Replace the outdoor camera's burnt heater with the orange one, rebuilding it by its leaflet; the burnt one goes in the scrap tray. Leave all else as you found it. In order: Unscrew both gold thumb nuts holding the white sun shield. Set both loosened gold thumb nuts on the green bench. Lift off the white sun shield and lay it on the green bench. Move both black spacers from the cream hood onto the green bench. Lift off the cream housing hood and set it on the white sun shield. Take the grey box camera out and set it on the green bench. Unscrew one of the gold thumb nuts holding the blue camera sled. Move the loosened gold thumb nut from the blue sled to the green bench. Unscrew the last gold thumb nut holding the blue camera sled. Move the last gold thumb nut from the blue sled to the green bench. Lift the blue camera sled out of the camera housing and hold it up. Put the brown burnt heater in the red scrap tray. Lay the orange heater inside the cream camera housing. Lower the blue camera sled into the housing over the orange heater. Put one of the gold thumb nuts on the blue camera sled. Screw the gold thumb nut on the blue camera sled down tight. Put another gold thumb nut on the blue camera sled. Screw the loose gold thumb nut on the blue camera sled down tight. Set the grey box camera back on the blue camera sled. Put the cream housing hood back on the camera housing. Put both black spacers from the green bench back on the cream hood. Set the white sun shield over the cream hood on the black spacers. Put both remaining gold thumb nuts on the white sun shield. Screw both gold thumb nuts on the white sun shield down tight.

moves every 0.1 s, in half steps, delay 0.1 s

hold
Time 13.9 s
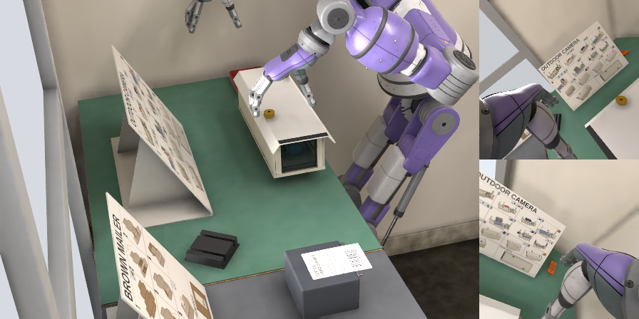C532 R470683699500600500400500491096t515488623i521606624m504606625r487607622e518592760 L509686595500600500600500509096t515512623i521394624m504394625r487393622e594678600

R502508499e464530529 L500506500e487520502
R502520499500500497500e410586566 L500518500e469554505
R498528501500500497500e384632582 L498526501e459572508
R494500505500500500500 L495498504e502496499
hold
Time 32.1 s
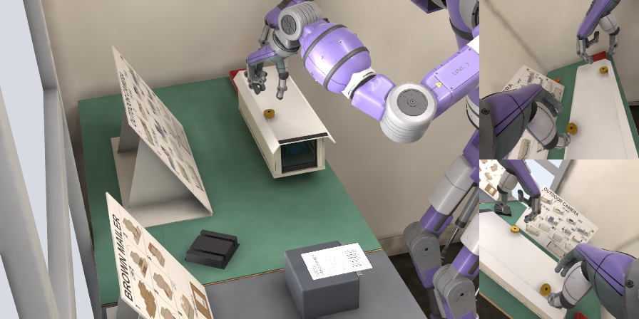C532 R513696684500600500405500469042t515518624i524575625m506575625r490540566e558658764 L501696632500600500574500433042t515481624i524425625m506424625r490460566e566680568

hold
R500500498
hold
L498500500
hold
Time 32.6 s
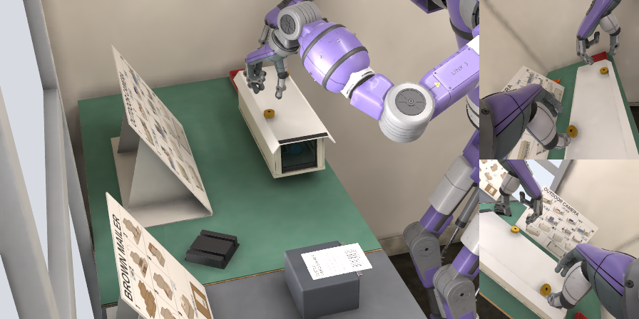C532 R513696684500600500405500469042t515518624i524575625m506575625r490540566e558658764 L501696632500600500574500433042t515481624i524425625m506424625r490460566e566680568

L500500500
R500502500500506500500 L500502500500506500500
R500510500500528500500e481498483 L500508498498530500500
R500520498500554500500e462502468 L500514498498556500500
R501522496500568500500 L500516498500570500500
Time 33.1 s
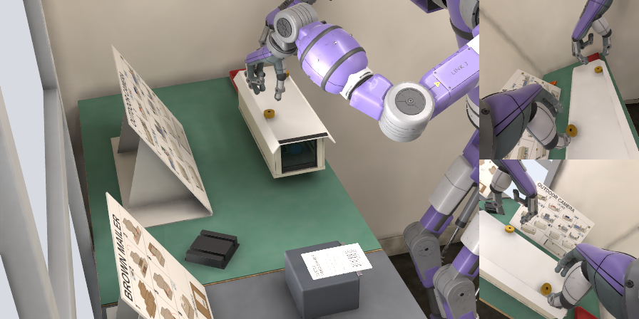C532 R513699684500600500400500494042t515518624i524575625m506575625r490540566e554658761 L502698632500600499554499416042t515481624i524425625m506424625r490460566e565680569

R501524496500568500500t500502500i500498500m500498500 L500518500502572499500
R500524498500562500500t500508499i500496499m500497499r500500499 L502518500500572500500
R500526500502554500500t500502500i500499500m500499500r501500500 L502518500500572500500t500498500i500502500m500502500
R500526500502534500500t500508499i500496499m500497499r500500499 L500518498500566500500t500492500i500503500m500503500r500500499
R500524498t500497501i500501501m500501501r500500501 L500520498500558500500t500499500i500501500m500501500r500500499
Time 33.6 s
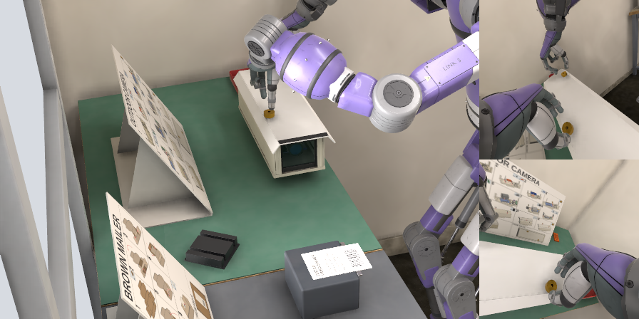C532 R513704683500600500407500537035t515523624i524572625m506573625r490540566e544663749 L502702632500600500500500400038t515479624i524426625m506426625r490460566e560677577

R500516500t500497501 L502522500500536500500t500492499i499504500m500504499
L502522500498514501500t500503500i500500501m501500500r500500501
L500516498i500499500r500500501
Li500498500m500498501
Rr500500499
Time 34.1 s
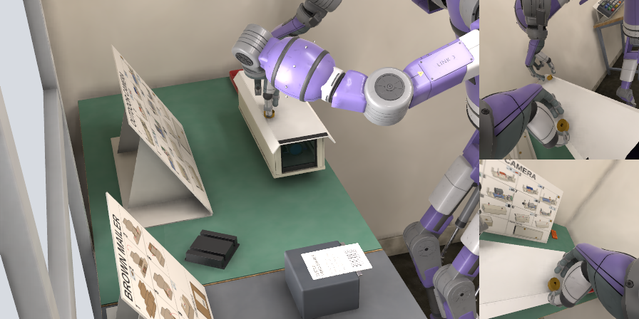C532 R513706683500600500407500537038t515520625i524573626m506574625r490540567e544664749 L502706632500600499484499401037t515479624i524427625m507427625r490460566e559677580

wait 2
R500502500 L500502502
R500506500 L498506501
R500508500 L498508501
R498508501 L498508501
R498506501 L500508502
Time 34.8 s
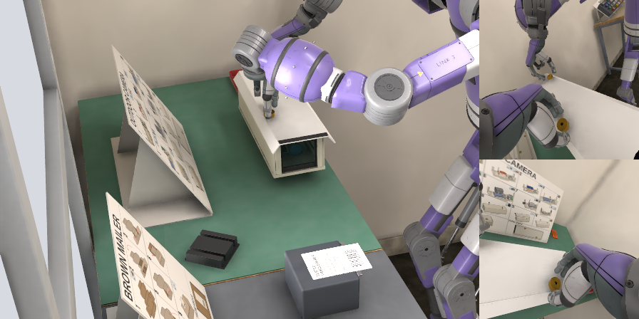C532 R513708683500600500407500537038t515520625i524573626m506574625r490540566e544665749 L501708632500600499484499401038t515480624i523426625m506426625r490460566e559678581

R500506500 L500506500
R500504500 L500506500
R500504500 L500506500
R500504500 L500506500
R500506500 L500504500
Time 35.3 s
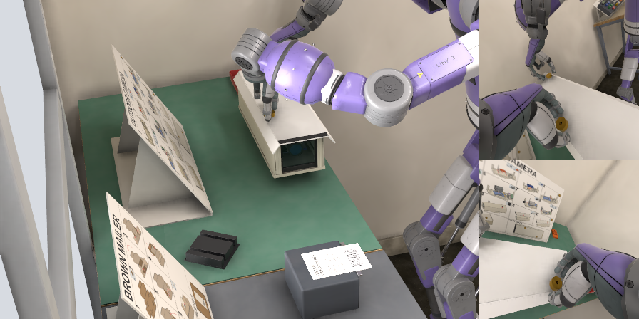C532 R513709684500600500407500537038t515520625i524573626m506574625r490540566e544665749 L501709632500600499484499401038t515480624i523426625m506426625r490460566e559678581

R500506500 L500504500
R500506500 L500504500
L500506500
R500504500
R500500500 L500500500
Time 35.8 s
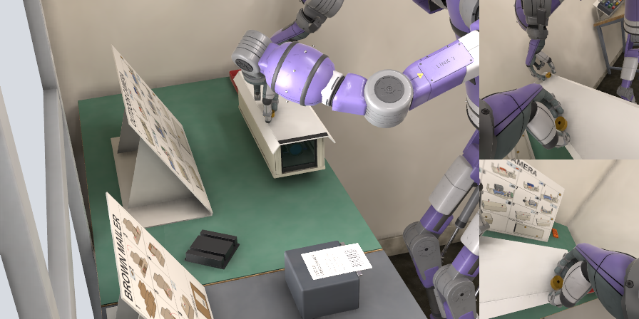C532 R513710684500600500407500537038t515520625i524573626m506574625r490540566e544666749 L502710632500600499484499401038t515480624i523427625m506427625r490460566e559679581

Ri500500499
Li501500500
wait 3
R500498500t500502500m500499500 L499498498502500499500i500501500m500501500
Rt500506500i500496501m500495500 L499498498502498499500t500496500i500505500m500505500
R500498498500498500500
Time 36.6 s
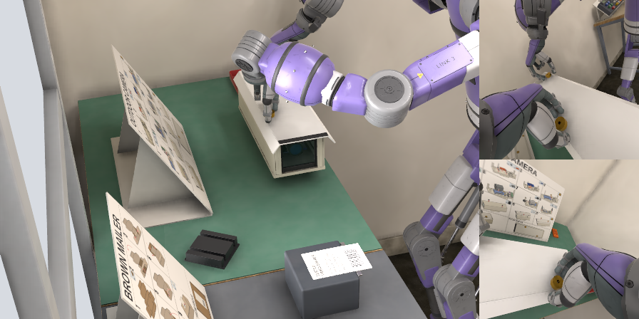C532 R513710684500600500407500537037t515521625i524573625m506573625r490540566e544666749 L501710632500600500484500401037t515480624i524427625m506427625r490460566e559679581

R500498500t500505500i500496500m500495500 L500498500500498500500t500496500i500505500m500505500
R500498500500496500500t500505500i500494500m500495500 L500498500500496500500t500497500i500505500m500505500
Rt500505500i500494500m500495500 Lt500497500i500505500m500505500
Rt500505500i500495500m500495500 L500502500500498500500t500497500i500505500m500505500
R500500500500498500500t499500500i500494500m500495500 L500502500500498500500t500497500i499505500m500503500
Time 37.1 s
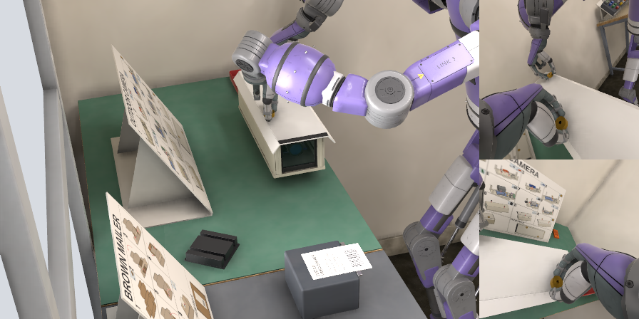C532 R513709683500600500406500535021t515529625i524565626m506565626r490540566e544666750 L501709632500600500487500401024t515474624i524435625m506435626r490460566e559679580

Rt500502499i500498499m500499499 Lt500496501i499501500m500500499
R500502500500498500500t501513496i499493498m500495497r500500499 L500500498500498500500t500496500
R500502498500498500500t502525491i498489496m500490495r500500497 Lt500499500i500503500m500502500
R500500500t503531488i498485495m500487494 Lt501490497i499509498m500508498r500500498
Rt504529488r500500497 Lt502480493i498515495m500513495r500500497
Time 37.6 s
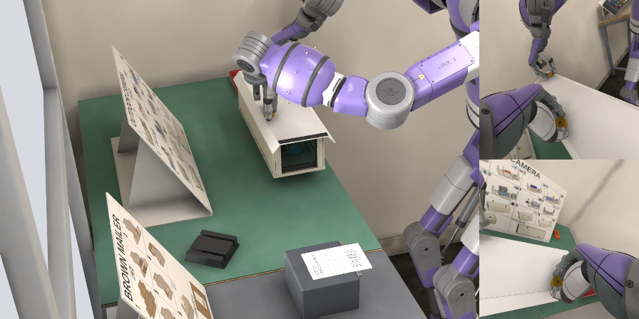C532 R513710683500600500406500534017t515531624i524564626m506563625r490540563e545666750 L501709632500600500488501401019t515471624i524437626m506436626r490460566e559679580

Ri497484495r500500497 Lt502475490i497515494m499514494
R498500500500496500500 L498500500500496500500t502481494i498511496m499510496r500500497
R498500500500478500500r500500497 L498500500500478500500t502482494r500500497
R500500500498456500500 L498500500500456500500t502481493i498512496m500510496
R500500500498442500500i498484494m499488495r500501497 L500500500500442500500t503477491i497513495m500511495r500500497
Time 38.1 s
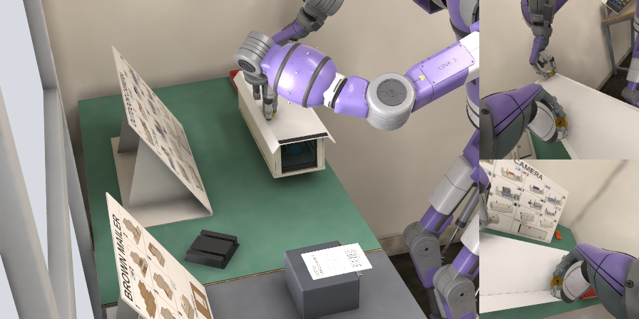C532 R513710684500600500402500519016t517532624i523564626m507562624r490540559e548665754 L501710632500600500504500400016t515470624i524439625m505438625r490460561e562682577

R499500498500438500500 L500500500500438500500t503475490i497514494m500513494
R499498498500436500500t499528489r500501498 L500500500500436500500t503476491i497513495m500512495r500499497
R499498496500436500500 L498498500500436500500t502479493i498512496m500510496r500499497
R499498496498430500500t494527489m500492496r500501499 L499498498500432500500t502480493i498511496m500509496
R499498494498426500500t491526489i498483494 L500500498500428500500t502477492i498513496m500510496r500499498
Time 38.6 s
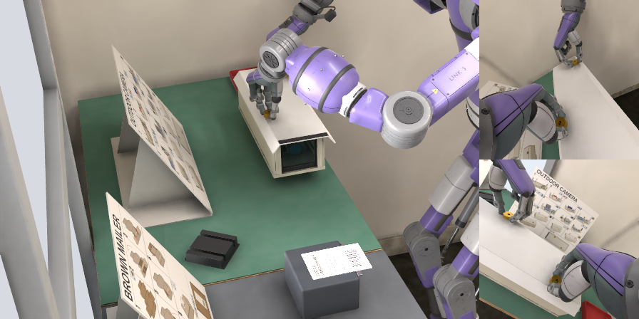C532 R513710685501600501407501463013t526534624i523564626m505558624r490542556e560662765 L501710632500600500558500418016t515470624i524439625m505438625r490459557e568687569

R501498494498418500500t488526489r500501499 L500500500500420500500t503474490i497514495m500512495
R501498494500410500500t487525489e516484512 L500500500500412500500t503473489i497515494r500498499
R501498494498406501500 L500500498500408500500
R499498496498406501500 L500500498500406500500m500513494
R497500497498402500500i497486494m501489495 L498500500500402500500
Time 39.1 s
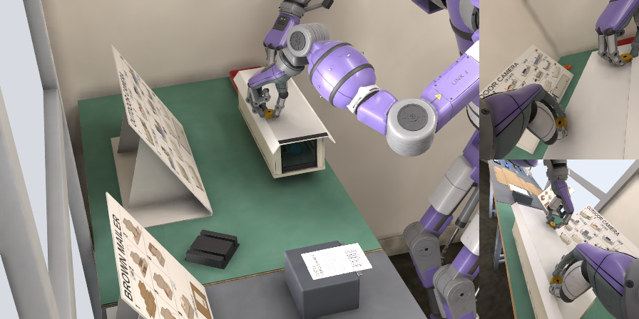C532 R513710684500600500451500413015t516532624i525562625m505562624r490543556e563660767 L501710632500600500596500473016t515469624i524439625m505438625r490457555e568690572

R497500497500392500500 L498500500500394498500e468498566
R497498497500392500500 L500500500500394498500e459472562
R497498495500398500500 L500500500500398500500e455446553
R497498495500402498500 L500500502498404500500e447404541
R499498496500400498500 L500500502499402498500e447364541
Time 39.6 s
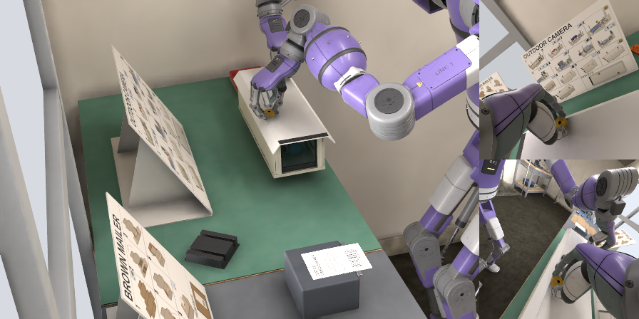C532 R512710684500600500546500411015t514532624i525562625m505562625r490543556e549663756 L501710633500600500576500565016t515469623i524439625m506438625r490457555e558680586

R499498496500400500500 L498500500500402498500e456362553
R499498496500434500500 L499498498500434498500e478414542
R499498494502474499500t500526489 L500498498500474498500
hold
Lt503481494i498512496m500510496
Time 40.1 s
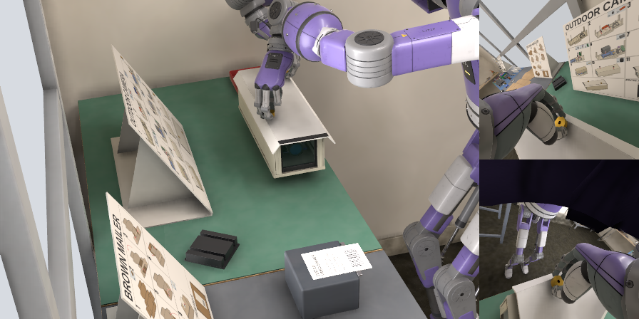C532 R512710684500600499582500442015t513532624i525562625m505563625r490543556e541664745 L501710632500600500537500593016t515469624i524439625m506438625r490457555e552662593

R500500498500500500500 Lt503480493i498513496m500511496
Rt501526489i496486495
hold
hold
R501498496t502523492i497487496m500489496 L500498500502502500500t502482494i497511496m500509496
R501496494502504500500t500510497i499495498m500495498 L500498498502504500500t501492498i499504499m500504499e499486494
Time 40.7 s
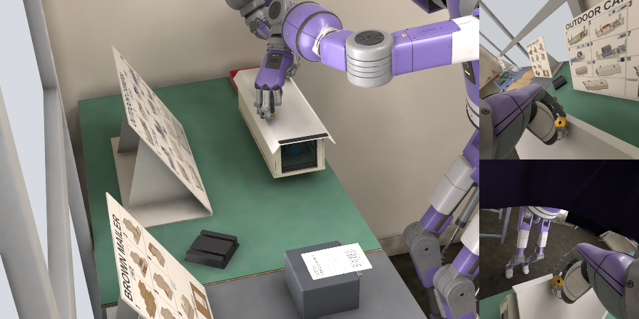C532 R512710684500600499582500442015t514532624i524562625m505563625r490543556e542664746 L501709632500600500538500592016t515469624i525439626m506438625r490457555e552662593

Rt500499500i500501500m500501500 L500498498500504500500t500501500i500499500m500499500e499480494
R501496496500512498500 L500496498500512500500t500501500e500474490
R501496496500548498500t499499500i500502500m500502500 L498498500500548500500t500501500i500498500m500498500e509460461
R502498499500588498500t499499500i500502500m500503500 L499498498500586500500t500502500i500498500m500498500
R504500501500608500500t500497499i500504499m500505500r500500501 L502500499500606500500t500503500i500495500m500496500
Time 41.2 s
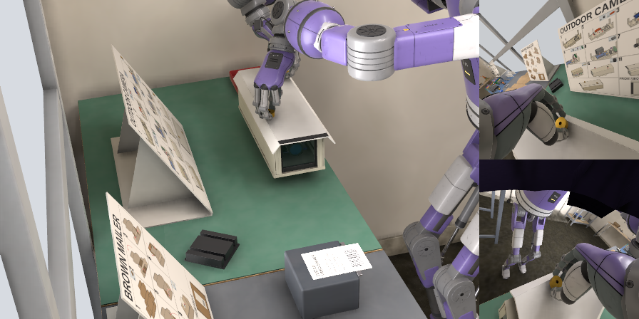C532 R512709683500600500566500425021t513529624i525565625m505564625r490543556e546663752 L501709632500600500559500581021t516473624i525437626m506436626r490457555e554655585

R503500503500614500500t501495500i499504500r500498505 L502500499502612500500t499504500i500494500m500495500r500502505
R502498500500610500500t502496500m501502500r500499505 L502500499502612500500t499504500i499496500r500501505
R500500500499608498500r500499505e558480549 L500500498502610500500t499501500r500501505
R500500498498602500500t501500500r500499505 L500500500502602500500t500499500r500501505
R502500500498598500500r500499505 L498500500502598500500m501500500r500501505e535500449
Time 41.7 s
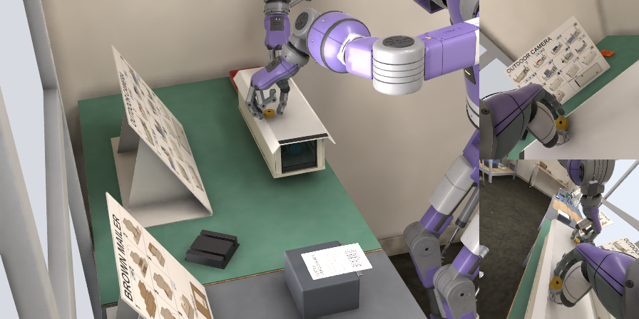C532 R512709684500600500474500403030t514524624i524569625m506569625r490541561e562660766 L501709632501600500600499497031t515477624i524431626m506431626r490458561e564655564

R502500499500594500500 L498500500502596500500t500499500r500501504
R500500500500590500500 L497498497502590500500
R498500500500588500500r500500501 L499500498502586500500
R498500500498588500500 L498500500502586500500
R498500500500592502500 L498500500501590502500
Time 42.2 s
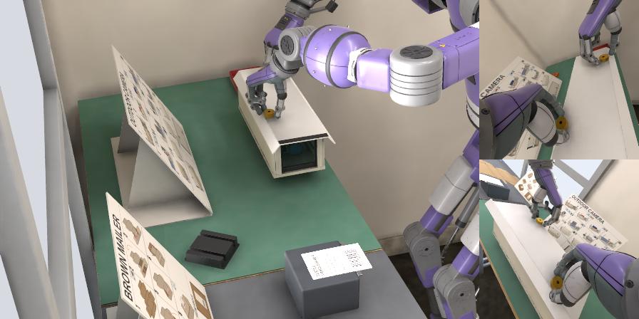C532 R513709683501600500409501460029t515525624i524569625m506569625r490540566e560661765 L501709632501600500560500420030t515476624i524431626m507431626r490459566e567658560

R498500500500596500500e433510443 L498500500500596502500e473546545
R498500500500604500500 L500502500500604500500
R498500500502590500500t500504500i500496500m500496500 L501502502500592500500t500495500i500507500m500506500
R500500500502554500500 L500500502502554500500
R500500500502522499500i500496500 L500498500500522500500i500507499m500506499
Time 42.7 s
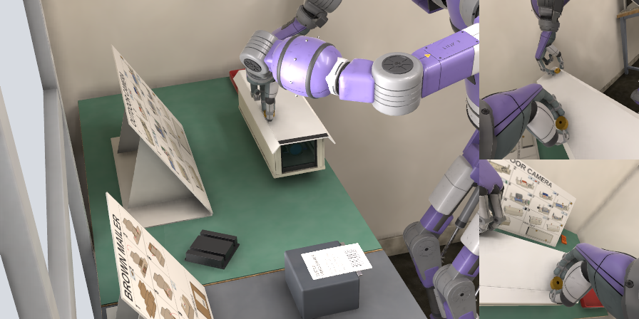C532 R512709683499600499405500530026t515526624i524567625m506567625r490540566e545664751 L501709632500600501492501400024t515473624i524434626m507434626r490459566e559665573

R502500500500508498500t500500501i500495500m500496500 L502500499498506500500t500501500i500505499m500506499
R500502500500504498500t500498500 L500500500498504501500t500499500i500503500m500501500
R500502500500504500500i500495500m500501500 L498500500500504502500t501493498i499504499m499502499
R500502500500482500500i500495500 L499500498500482500500t501487497i499506498m499504498r500500497
R502500500500438500500t500504500i499499500m500499500e543484551 L500500498498438500500t501484496i498508497m499506497e530494443
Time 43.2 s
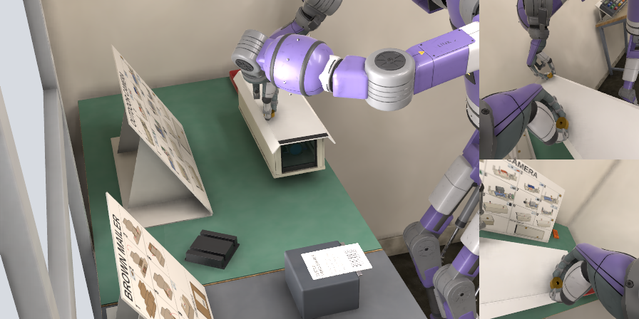C532 R512709683500600499405500532022t515526624i524561626m506565625r490540566e545665751 L501709632500600501490501401019t515471624i524438626m506438625r490459565e559665574

R502500500500406500500t501510499i499497499m500495499r500500498 L500500498498406500500t502486496r500500497
R504498501500398500500t501515497i499495498m500493498r500500497 L502500499500398500500i498509497m500506498r500500497
R500498500500400500500t501514496i499492497m500493498 L500500500502402500500i498510497
R500500500500404500500t500514496i498489496m500492497r500500497 L500500500502406500500r500500497
R500500500498408500500r500500497 L500500500502408500500r500499497
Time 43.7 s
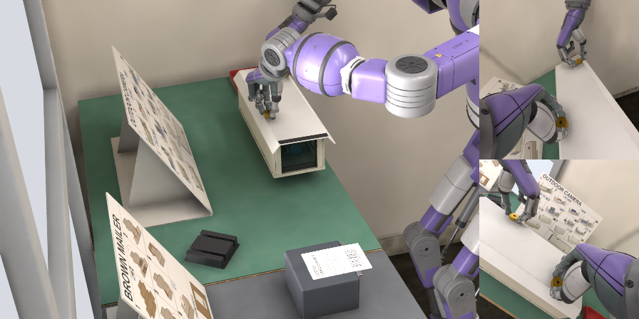C532 R513709683501600501413501451018t516529624i524562626m506562625r490540563e561661766 L501709632501600500567499426017t515470624i524438626m506438625r490459560e567660560

R500498502498410500500 L500500500500410500500
R500498502498408501500i499491497r500500497e505492503 L500500500500408500500
R498498501498408501500 L500500500500406500500r500499498
R498498501498404500500 L500500500500402500500
R498498500498398500500r500501498 L500500502500398500500
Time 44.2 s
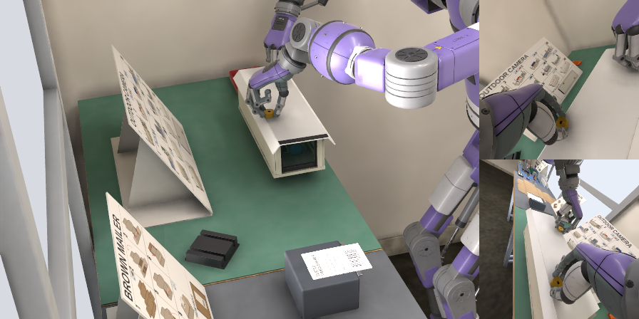C532 R513709683500600500476501403018t515529624i525562625m507562625r490540559e561660766 L501709632500600500600500499017t515470624i524438626m506439625r490458557e563658565

R498498500500390500500 L500500502500390500500e456500582
R498498500500384500500 L498500501500386500500
R498498500500384500500r500501498 L500500502499386498500e460486599
R498498500500384500500m499493498e429506419 L500500500499384498500i499507498r500499499e465458605
R498498500500412500500t500507498i499496499m500497499r500501500 L500500500498412500500t501493499i500504499m500502499e478450583
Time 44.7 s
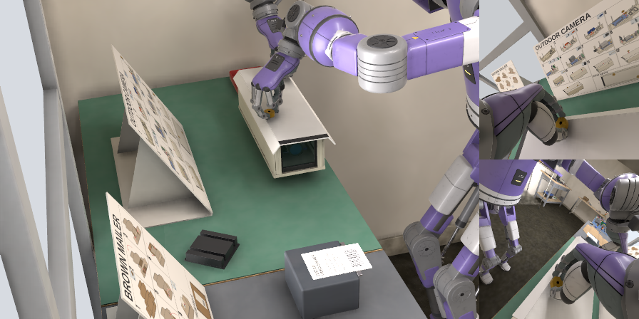C532 R513709684500600500561500421018t515529624i525562625m507562625r490542556e544663750 L501709632500600501563499577017t514471624i524438625m506439625r490457556e553655588

R499498498500458498500t499500500i500501500m500501500r500499501 L500498500500458500500t501500500i500499500m500499500r500501500
Rt500499500 Lt501501500r500501501e499478512
R500500500502504500500t500498500i500501500m500502500 L500502500500504498500t501501500i499498500m500499500
R500498500502532500500t500498500i500502500m500503500 L498500501500532500500t501502500i500498500m500498500e505478479
R500500500500574500500t500497500i500503500m500504500 L498500501500574500500t501503500i500497500m500496500
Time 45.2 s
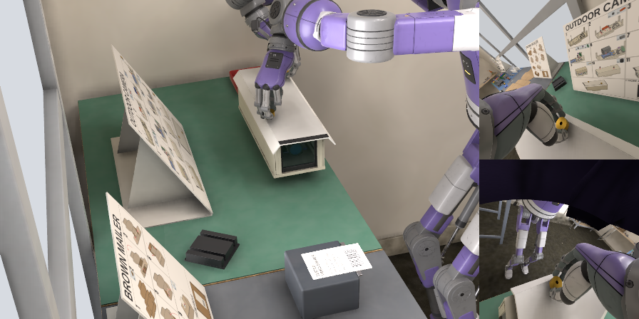C532 R512709683500600500579500439022t515527625i525564626m507564625r490541557e543663747 L501709632500600500542500591022t514474624i523436626m506437625r490458556e552649592

R502500500500602500500t500497500i499505500m500504500r500499504 L500500500500602500500t500504500i500496500m500496500
R501498502500614500500t500499500m500503500r500499506e572486577 L502498499502612500500t500502500i500495500m500496500r500501502
R500498500498612500500 L502500499502612500500t500499500i500497500m500497500r500501505
R500500500498608500500r500500505 L502500500502610500500r500502506
R500502500498606500500 L500502500500606500500t501499500r500501506
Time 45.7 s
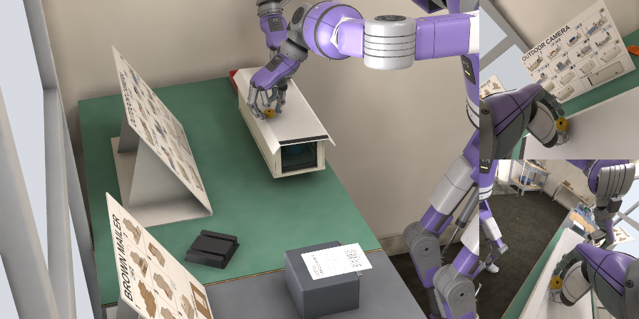C532 R512709684500600501490501400029t515525625i524569626m507569625r490540563e558661764 L501709632500600500599500513030t514476624i524431626m506431625r490459561e561647569

R500498498498600501500 L500498500502600500500r500501505e536506443
R502498499500596500500r500500501 L500500500502596499500r500500503
R502500500500588500500 L499500498502588500500
R498500500500582500500 L496500499502582500500
R498500500498584501500e477500484 L498500500502582500500
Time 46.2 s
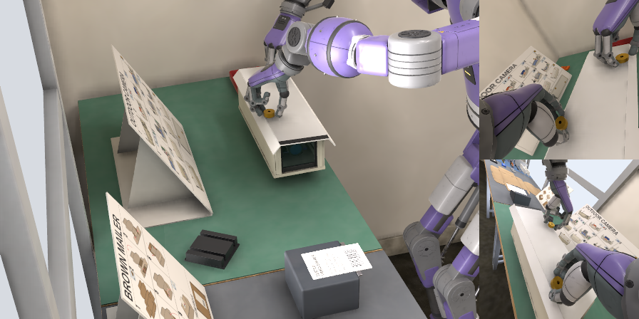C532 R513709684501600500421501439029t515525625i524569626m507569625r490540566e563660767 L501709632501600500577499436029t515475624i524431626m506431625r490460566e567650560

R498498500500584502500 L498498500502582500500
R498498500500586500500 L498500500502586500500e482566524
R498502500500592498500 L500502500500592500500
R498502500500602500500t500501500i500498500 L500502500500602500500i500501500
R498500500500584500500t500505500i500493500m500495500 L500498502501586502500t500495500i500506500m500504500
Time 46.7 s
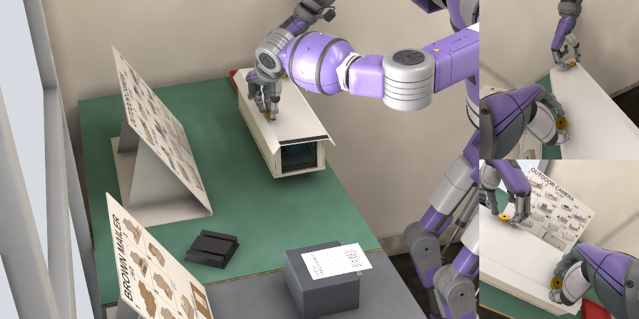C532 R513709683500600499400500505029t515525625i524569626m507569625r490540566e549662755 L501709632501600500518500402029t515475624i524431626m506431625r490460566e561662568

R500500500502546500500t500505500 L501500502500546502500
R502500500502516499500t500505500i500493499m500495500e485496484 L502500500498516501500t500495500i500506500m500504500
R502500500500506498500t500500499i500493499m500495500 L500498498498506500500t500498500i500506500m500505500
R500500500500504500500t500502499i499497499m500499499 L498500500500504500500t500501500i500501499
R500500500500504500500t500508498i499496499m499497498r500500499 L498500500500504500500t500496499i500503499m500501499
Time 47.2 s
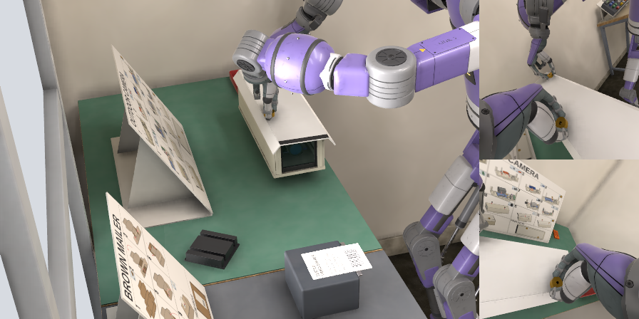C532 R512709683500600499407500536020t515528624i525561626m507564626r490540566e544663750 L501709632501600501486501401020t515472625i524438626m506436626r490460566e558663574

R502502499500474498500t501514497i498495498m499495498r500500497 L500500498498474500500t500490497i499505498m500502498r500500498
R500500500500428498500t501515496i499493498m499494498 L500500498498428500500t501484496i499508498m500504498r500500497e536488437
R502500500500402500500i499493498m500494498r500500497 L500500498500402502500t501486496m500506498
R501500502500398502500i499493498m500494498r500500497 L500500500501398502500i498509498r500500497
R500500500500404502500 L500500502502404500500t502488497i498509497r500500497
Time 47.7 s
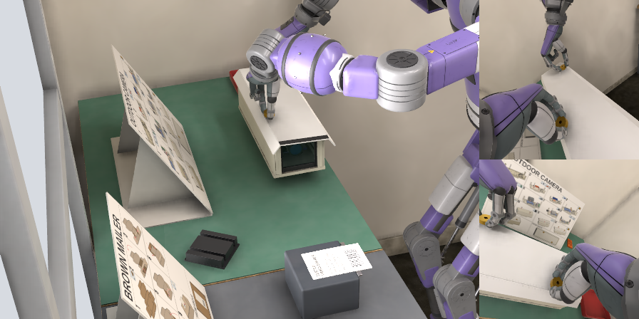C532 R513709683501600500401501488017t516531624i524561626m506564625r490540562e556661762 L501709632500600499534499406017t514469624i525437626m506436625r490460563e566660562

R500500500498408500500i498492497r500500497 L500500500502408500500
R500500502498412500500 L500500500500412498500t503487496r500500497
R500500502498412500500t499513496r500501497 L500500500500412498500
R498500501498410500500 L498500500500410500500
R498500500498406500500e484496490 L498500500500404502500r500499498
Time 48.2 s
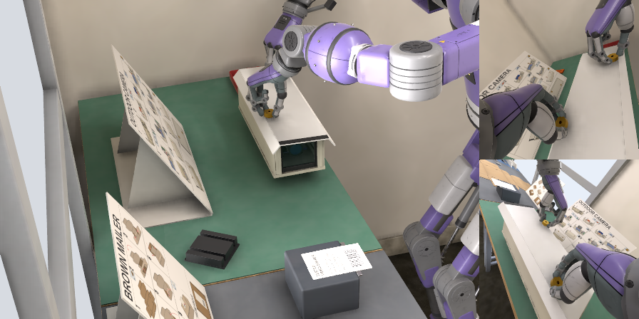C532 R513709683501600500440501420017t516531624i524561625m506563625r490541558e563660768 L501709632501600500591499459017t514469624i525438625m506437625r490460559e566653561

R498500500500400502500i499492498r500501499 L498500500500400500500
R498500500500396502500 L498500500500396500500
R498500500500392500500 L498500500500392500500r500499499e456498582
R498500500500386498500t498513496r500501499 L498500500500386500500
R498500500500384498500 L498500500500386500500e462502598
